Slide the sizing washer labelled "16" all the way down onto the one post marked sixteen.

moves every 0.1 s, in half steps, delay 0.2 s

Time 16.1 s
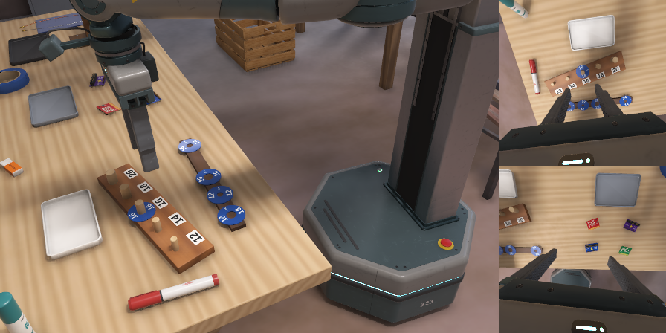C538 R421589493500600500470500595128e461532568 L446605398500600500456500590060e531536391

L503498503
hold
hold
hold
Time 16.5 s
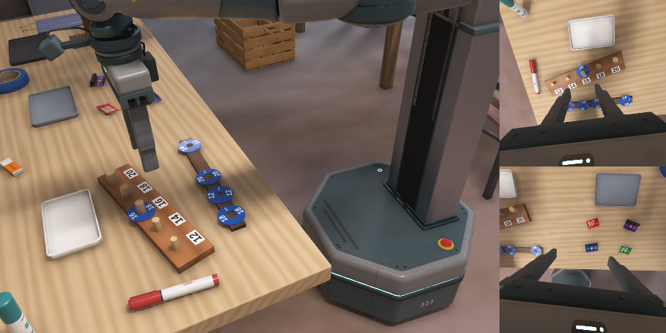C538 R421589493500600500470500595128e461532568 L446605398500600500456500590060e531536391

done
